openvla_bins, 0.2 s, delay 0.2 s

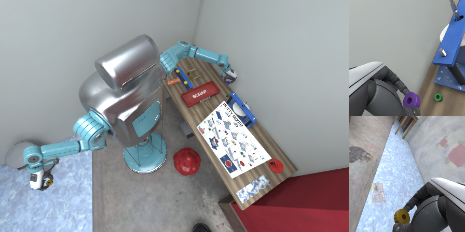R -684 364 882, -8 45 89, -22 86 -46, 13, tips 16 27 124, 15 65 125, 7 45 63. L 417 -263 1260, -6 46 89, -100 -5 -4, 13, tips 15 -28 124, 15 -67 125, 6 -44 63. Base. Camera 1107, 8 -46 -88

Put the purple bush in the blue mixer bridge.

128 128 128 128 128 128 0 128 128 128 128 128 128 128 128 128 141 147 100 128 128 128 0 128 128 128 128 128 128 128 128 128 128 128 128
